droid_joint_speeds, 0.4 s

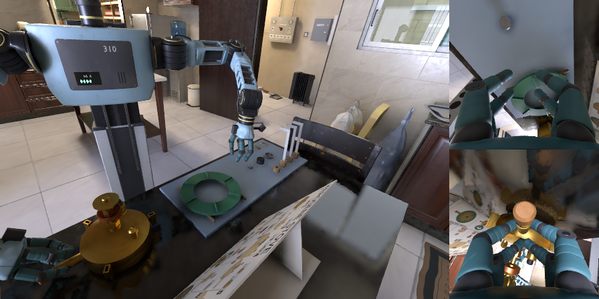R joints 45 42 -65 69 -63 63 -28, 493 -131 818, -5 78 -63, -88 -33 -34, 14, tips 18 -16 130, 19 15 130, -19 5 130, -19 -5 130. L joints 82 108 -106 123 -95 64 13, 299 422 879, 4 -12 -99, 100 -2 4, 35, tips 19 26 131, 19 -25 131, -19 -25 131, -19 25 131. Torso joints 725. Base. Camera 892 78 1302, -78 37 -51, 40 92 5

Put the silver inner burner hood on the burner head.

[0.00, 0.01, 0.00, 0.01, 0.00, 0.00, 0.01, 1.00, 0.000, 0.000, 0.000, 0.000, 0.000, 0.000, 0.000, 0.000, 0.000, 0.000, 0.000, 0.000, -0.08, -0.04, -0.29, -0.48, 0.17, -0.39, 0.08, 0.69, 0.000, 0.000, 0.000, 0.000, 0.000, 0.000, 0.000, 0.000, 0.000, 0.000, 0.000, 0.000, -0.005, 0.000, 0.000, 0.000]
